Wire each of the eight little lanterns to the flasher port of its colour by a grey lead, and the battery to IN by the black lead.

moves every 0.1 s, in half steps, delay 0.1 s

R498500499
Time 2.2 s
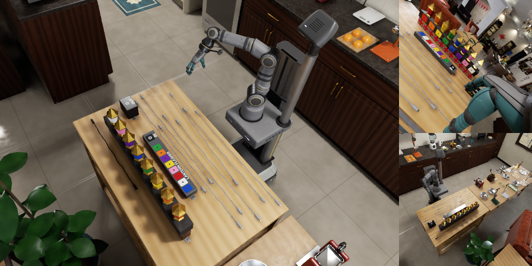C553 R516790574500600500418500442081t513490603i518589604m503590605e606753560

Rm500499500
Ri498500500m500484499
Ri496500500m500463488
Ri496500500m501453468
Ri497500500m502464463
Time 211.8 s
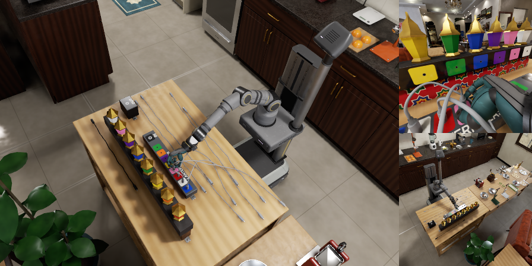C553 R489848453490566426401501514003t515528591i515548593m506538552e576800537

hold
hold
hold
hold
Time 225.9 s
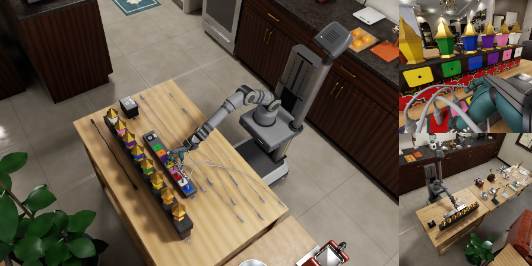C553 R490847456485566426402500520039t513504605i513574605m505537562e580796536

R500500496t500503500i500495500
R500500496i500496500
R501498494t500507500i500495500
R503500495t500503500i500495500
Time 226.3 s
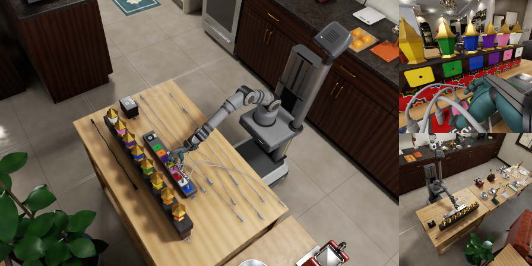C553 R490847455485566426402500520034t513506605i513570605m505536563e580796536

R501500494t500507500i500495500
R503500495t500503500i500495500
Rt500507500i500495500
R502498496t500504500i500495500
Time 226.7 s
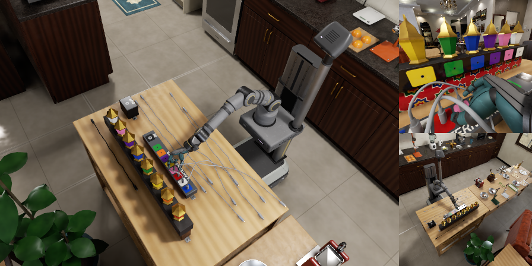C553 R490847453485566426402500520025t513512605i513564605m505536563e580797535

R499498497t500504500i500496500
Rt500504500i500496500
Rt500505500i500496500
Rt500505500
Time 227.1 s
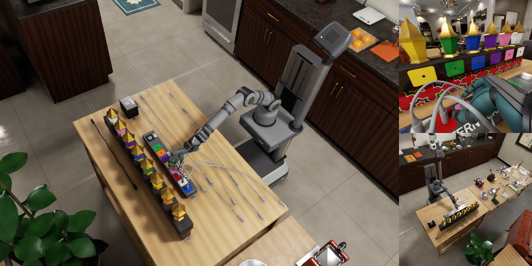C553 R490847453485566427402500520018t513517605i513559606m505536563e580797534

Rt500503499i500496499
Rt500501500i500499500
Rt500501500
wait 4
R501496503
R500494504
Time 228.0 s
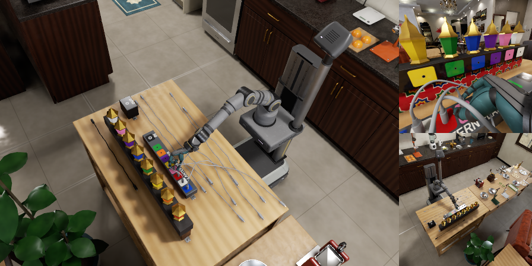C553 R490847453485566426402500520012t513522605i513556606m505536563e580797534

hold
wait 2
Rt500503500i500497500
Rt500505500i500494500
hold
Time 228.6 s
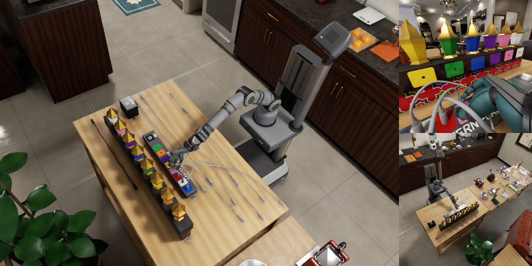C553 R490847453485566426402500520011t513522605i513556606m505536563e580797535

Rt499505500i500494500
Rt499505500i500494500
Rt499505500i500496500
Rt500504499i501494498
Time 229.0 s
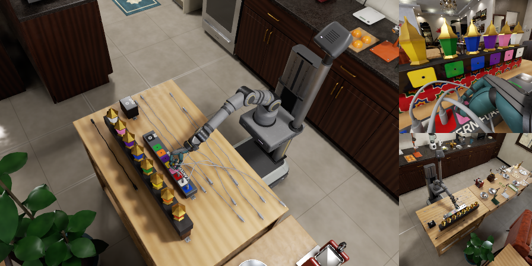C553 R490847453485566426402500520003t513527605i513550606m505536563e580797535

R502500501t501512496i502486495m500500498
Rt502518494i504480493m500500497
Rt502519493i504480492
Rm500500497
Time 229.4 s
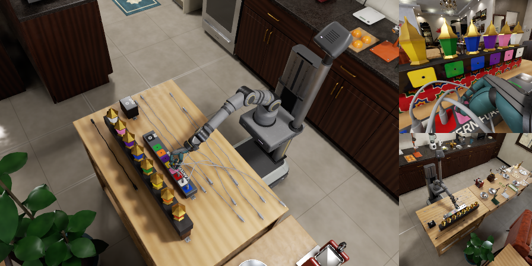C553 R491847453485566426402500520001t512528605i513548606m505536561e580797535

Rm500500497
hold
R499500502
R498500504m500500497
R497500505
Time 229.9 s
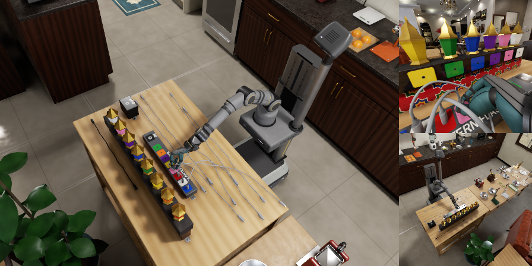C553 R491847453485566426402500520001t512528605i513548606m505536557e580797535

R499500506
Rm500500498
R498500504
hold
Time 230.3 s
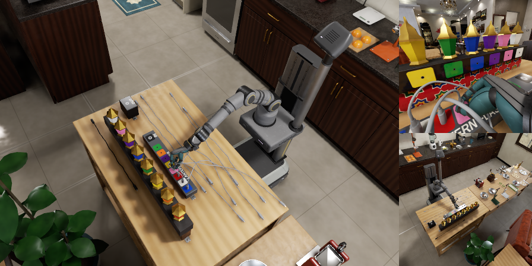C553 R490846454485566426402500520001t512528605i513548606m505536555e580796535

R499500502m500501499
hold
hold
R497500501t503524490i505477489
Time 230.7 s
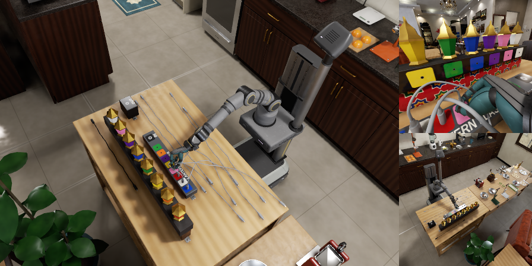C553 R490846454485566426402500520002t512528605i513548606m505537553e580796535

R496500503t505537479i508465477m500500501
Rt508546468i511457464
R496500503t508545467i511457463m500501500
R497502501m500500499
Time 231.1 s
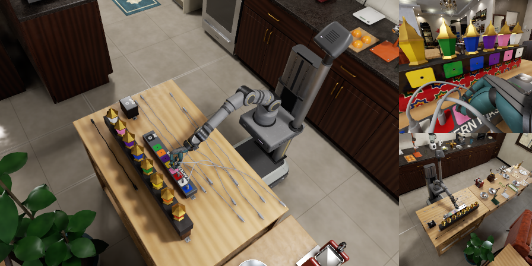C553 R490847454485566426402500520001t512529605i513547606m505537554e580797535

R497506501501500503500t508543469i512455462
R500508500t506539472i512453460m500500499
R500508500502500505500t506538471i512451461
R500510500
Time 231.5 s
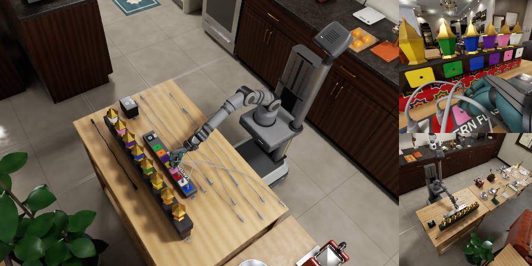C553 R490847454484566426402499520000t515537602i513554607m505538553e580797535

R500512500503500504500
R500510500501500503500t504533474
hold
hold
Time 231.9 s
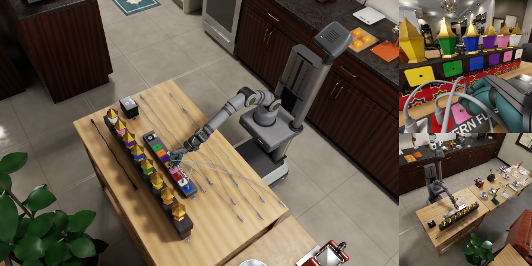C553 R490848455482566427402496520000t518542600i512557607m505538553e581797533

hold
hold
R501500498501500498500t500526482i512450468
Rt498520487i510455475
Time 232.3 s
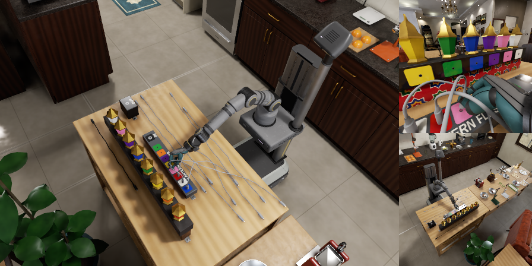C553 R489848455482566427402496520000t520542600i512557607m505538553e582797533

R501496498500500496500t497515492i508460482
R501494498498500495500t496511495i506465486
R502494496498500495500t496511495i506468488
R503496499498500495500t496513494i505472489
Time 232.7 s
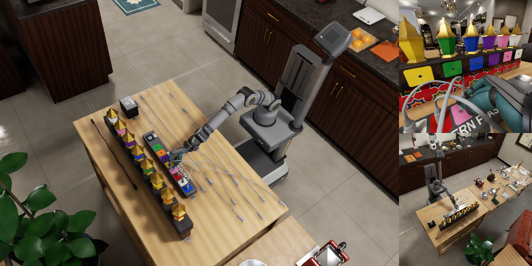C553 R489848455483566427402497521000t519537603i512553607m505538552e581797534

Rt496514494i504475490
R503500499t496514494i504477491
Rt497514495
Rt497514495i503479492
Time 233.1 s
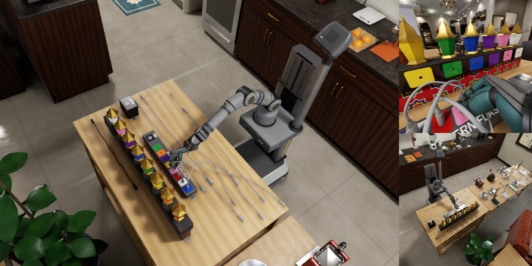C553 R490847454484566427402500521000t517532604i514550607m505538552e580797535

hold
R500502500501500498500i503480493
hold
Rt498515495i503481493
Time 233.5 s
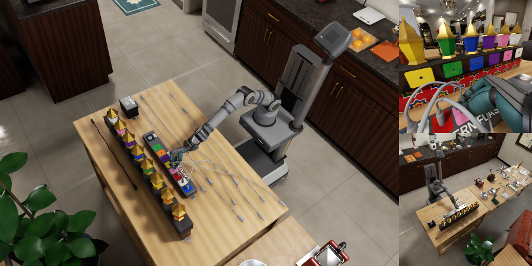C553 R490847454484566427402500521000t517531605i513550607m505538552e580797535

hold
Rt498515494
Rt499516494
hold
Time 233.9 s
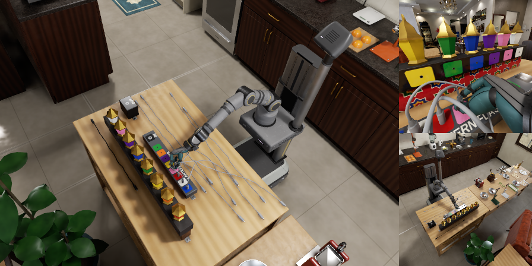C553 R490847454485566427402500521000t516529605i521547607m505538552e580797535

Rt501516494
hold
Rt502517494
hold
